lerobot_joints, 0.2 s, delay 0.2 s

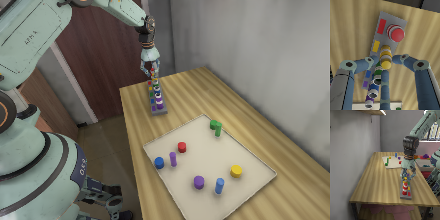R joints -41 53 71 -4 52 63, 467 416 112, 0 1 -100, 94 -35 0, 32, tips 0 -24 147, 22 12 146, -20 12 146. Torso joints 310. Base. Camera 328 -394 551, 16 74 -66, 95 -30 -11
{"j1.pos": -40.8, "j2.pos": 52.7, "j3.pos": 70.5, "j4.pos": -3.6, "j5.pos": 52.3, "j6.pos": 63.2, "grip.pos": 23, "thumb_x.pos": 0.0, "thumb_y.pos": -23.6, "thumb_z.pos": 146.5, "index_x.pos": 22.2, "index_y.pos": 12.5, "index_z.pos": 146.1, "middle_x.pos": -20.1, "middle_y.pos": 11.8, "middle_z.pos": 146.5, "t1.pos": 309.7, "forward.pos": 0.0, "left.pos": 0.0, "turn_left.pos": 0.0}

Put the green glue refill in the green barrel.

{"j1.pos": -40.0, "j2.pos": 51.0, "j3.pos": 71.9, "j4.pos": -3.5, "j5.pos": 52.7, "j6.pos": 62.2, "grip.pos": 23, "thumb_x.pos": 0.0, "thumb_y.pos": -24.3, "thumb_z.pos": 146.4, "index_x.pos": 21.3, "index_y.pos": 12.3, "index_z.pos": 146.1, "middle_x.pos": -21.6, "middle_y.pos": 13.1, "middle_z.pos": 146.5, "t1.pos": 309.7, "forward.pos": 0.1, "left.pos": 0.1, "turn_left.pos": 0.0}
